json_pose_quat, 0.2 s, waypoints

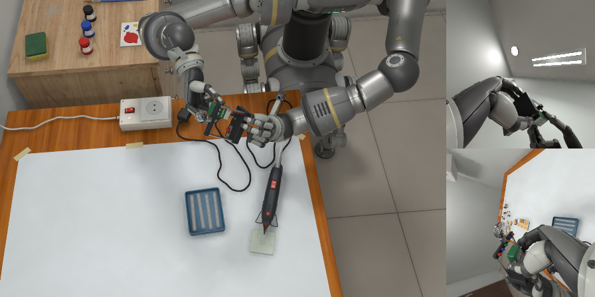R 670 -355 339, 70 71 11, 57 -45 -69, 21, tips 14 21 105, 21 54 105, 6 55 105, -9 36 47, -18 35 43. L 681 -301 316, 0 -82 57, -82 -33 -47, 38, tips 12 -14 104, 20 -65 105, 5 -65 105, -9 -36 47, -18 -35 43. Camera 1249 -363 1116, -53 2 -85, 7 100 -3
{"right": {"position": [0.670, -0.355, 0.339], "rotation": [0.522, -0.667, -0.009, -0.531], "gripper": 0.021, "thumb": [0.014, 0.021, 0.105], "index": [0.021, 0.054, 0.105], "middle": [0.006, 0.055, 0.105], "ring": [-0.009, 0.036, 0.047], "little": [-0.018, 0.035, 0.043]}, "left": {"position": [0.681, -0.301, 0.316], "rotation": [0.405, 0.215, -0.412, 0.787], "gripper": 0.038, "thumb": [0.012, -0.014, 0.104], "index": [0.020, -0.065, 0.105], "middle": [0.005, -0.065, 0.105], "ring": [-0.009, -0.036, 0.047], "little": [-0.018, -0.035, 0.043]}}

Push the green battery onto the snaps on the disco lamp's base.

{"right": {"gripper": 0.006, "thumb": [0.017, 0.050, 0.093], "index": [0.017, 0.039, 0.100], "middle": [0.005, 0.041, 0.099]}, "left": {"rotation": [0.406, 0.215, -0.412, 0.787], "gripper": 0.024, "thumb": [0.015, -0.044, 0.095], "index": [0.019, -0.049, 0.102], "middle": [0.004, -0.049, 0.099]}}
